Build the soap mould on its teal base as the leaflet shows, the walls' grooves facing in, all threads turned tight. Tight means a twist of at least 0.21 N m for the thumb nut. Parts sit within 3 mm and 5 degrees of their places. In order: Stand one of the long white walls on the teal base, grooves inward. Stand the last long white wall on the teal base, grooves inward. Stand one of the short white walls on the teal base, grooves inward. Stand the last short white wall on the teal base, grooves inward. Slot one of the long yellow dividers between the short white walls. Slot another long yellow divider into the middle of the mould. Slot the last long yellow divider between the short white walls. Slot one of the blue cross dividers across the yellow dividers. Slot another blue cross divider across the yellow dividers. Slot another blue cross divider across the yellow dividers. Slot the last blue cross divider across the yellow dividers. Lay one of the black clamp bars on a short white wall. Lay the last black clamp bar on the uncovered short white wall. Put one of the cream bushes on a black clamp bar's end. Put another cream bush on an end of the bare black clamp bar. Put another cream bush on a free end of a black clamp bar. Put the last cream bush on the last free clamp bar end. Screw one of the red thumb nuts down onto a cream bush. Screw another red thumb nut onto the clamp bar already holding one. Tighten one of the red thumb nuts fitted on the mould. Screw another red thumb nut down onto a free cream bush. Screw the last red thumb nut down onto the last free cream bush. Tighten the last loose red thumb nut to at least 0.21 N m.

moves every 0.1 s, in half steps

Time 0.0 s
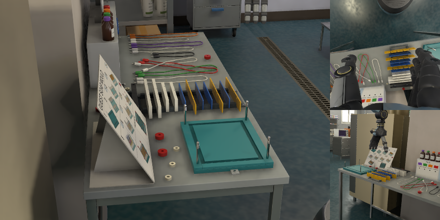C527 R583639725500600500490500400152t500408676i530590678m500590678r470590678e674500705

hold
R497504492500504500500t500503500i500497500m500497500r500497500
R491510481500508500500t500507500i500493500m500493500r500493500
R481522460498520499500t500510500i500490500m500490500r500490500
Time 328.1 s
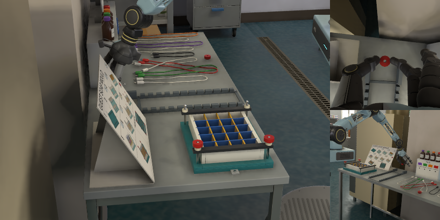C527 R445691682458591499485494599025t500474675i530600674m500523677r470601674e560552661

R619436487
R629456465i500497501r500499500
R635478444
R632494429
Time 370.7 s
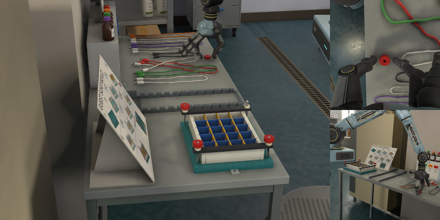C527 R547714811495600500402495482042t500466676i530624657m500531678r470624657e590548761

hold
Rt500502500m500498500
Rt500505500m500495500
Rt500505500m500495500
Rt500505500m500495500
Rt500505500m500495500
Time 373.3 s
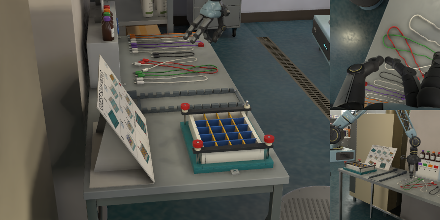C527 R549687790496600498413495451000t500485675i530624657m500508678r470624657e602524745

Rt500504500
Rt500504500
Rt500498502m500505502
Rt500478507m500522506
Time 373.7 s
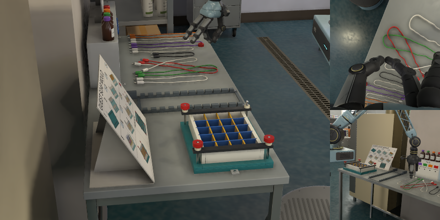C527 R549687790496600498413495451001t500486677i530624657m500511679r470624657e602524745

Rt500449509m500552507
Rt500432501m500561502
Rt500443496m500559494
Rt500464492m500537492
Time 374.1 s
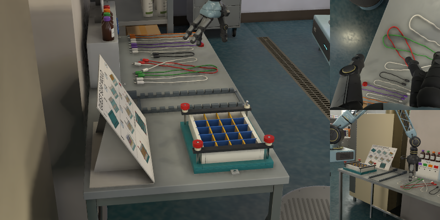C527 R549687790496600498413495451119t500428683i530624657m500570684r470624657e602524745

Rt500480493m500520494
Rt500489495
Rt500494497m500502499
R499500511500506500500t500501498m500497499
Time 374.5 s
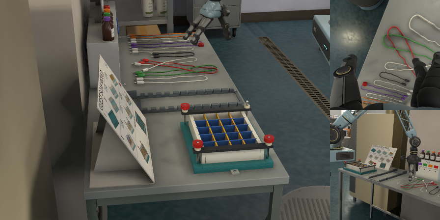C527 R549687790496600498413495451152t500409676i530624657m500589679r470624657e602524745

R498500523500514500500t500506499m500493499
R496502542500530500500t500509499m500491499
R494504559500544500500t500510500m500490500
R494506565500554500500t500510500m500490500
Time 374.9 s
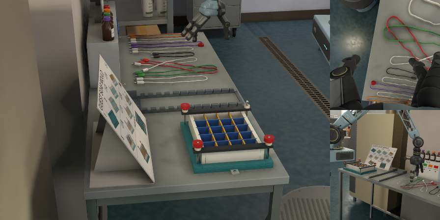C527 R548687799495600499404495473135t500420676i530624657m500578678r470624657e600526747

R494506565500560500500t500508500m500490500
R494504561500562500500t500506500m500489500
R493502557502562501500t500506500m500489500
R494504555502562501500t500506499m500489500
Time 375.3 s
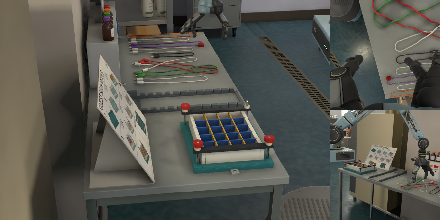C527 R547688811495600501401495515113t500428676i530624657m500565678r470624657e595531748

R495504553502564501500t500507499m500489500
R493504552500564500500t500508499m500488500
R494502550500564500500t500508500m500488500
R496504551500562500500t500509500m500488497
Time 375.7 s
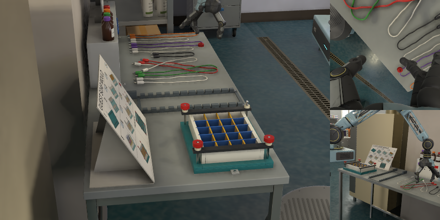C527 R546689822496600502418496557091t500436676i530624657m500551678r470624657e589537748

R494504555502562501500t500509500m500489491
R493506557502562501500t500510500m500489487
R493506558502562501500t500509500m500490485
R493508557500562500500t500509499m500496492e462548502
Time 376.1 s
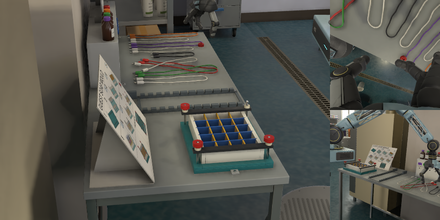C527 R545690833497600504450495587066t500446676i530624657m500535663r470624657e583545749

R494510555500562500500t500510494m500496495e463550503
R494510550503564499500t500511490m500497499e467550504
R495512548503564499500t500511486e471550506
R495512548502564501500t500511487
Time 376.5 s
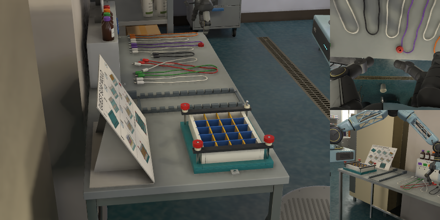C527 R544692844500600505493495600049t500460664i530624657m500532660r470624657e576555750

R494516546500564500500t500507496m500497499
R496518542500564500500t500496504m500499500
R497518540502566501500t500497501
R496520536502566501500t500501496
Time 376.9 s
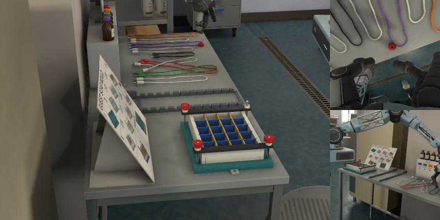C527 R543696852502600504538495592046t500462662i530624657m500531660r470624657e572566753

R496524533502566501500t500505495
R497530530502564501500t500503499i500498502m500495498r500498502
R496534527502564501500t500498501i500499501m500501500r500499501
R499540522500558500500t500501499i500500499m500501500r500501500
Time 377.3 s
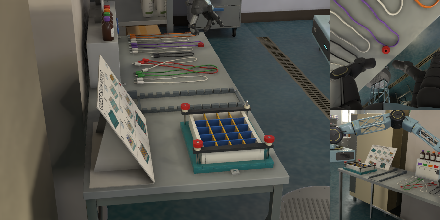C527 R542702858504600503575495566042t500464659i530623658m500530660r470624658e569577756

R498550514500548500500i500501499
R498550508502530501500
R501540503
R502522501
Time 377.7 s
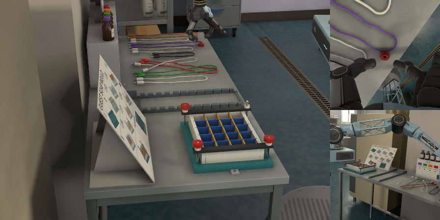C527 R542711859505600503586495552042t500466658i530625657m500531660r470624658e568586759

hold
hold
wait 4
R500500500
R499504502
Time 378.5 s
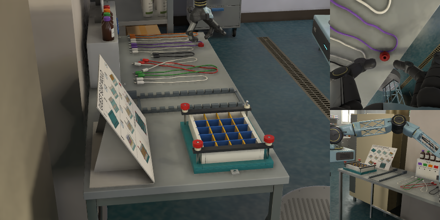C527 R542711859504600503585495552042t500466658i530625657m500531660r470624658e568587759

R499510502
R499512502
R500512500
R500510500
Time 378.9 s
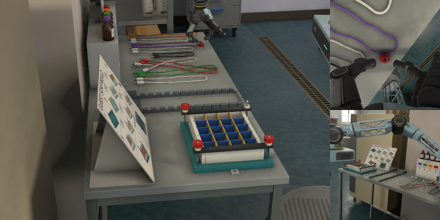C527 R542713860504600503585495552042t500466658i530625657m500531660r470624658e568589760

R499512502
R499512502
R499512502e496516500
R499510502
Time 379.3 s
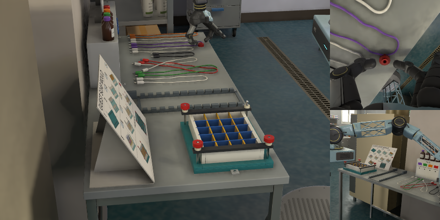C527 R542716860504600503585495552042t500466658i530625657m500531660r470624658e568591760

R499510502
R502512501
R500512500
R500512500
